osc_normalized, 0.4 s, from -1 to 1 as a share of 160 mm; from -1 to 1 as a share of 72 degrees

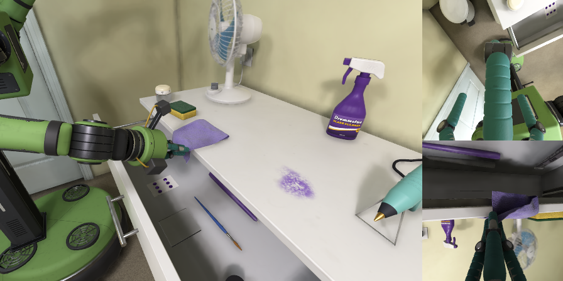R 434 -557 212, 83 23 -50, -47 77 -43, 4. L 452 -30 561, 0 0 -100, 0 -100 0, 102. Camera 240 -963 515, 49 70 -52, 83 -56 3

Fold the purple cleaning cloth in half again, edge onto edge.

[-0.027, -0.007, 0.041, 0.000, 0.000, 0.000, 0.31, 0.000, 0.000, 0.000, 0.000, 0.000, 0.000, -1.00]
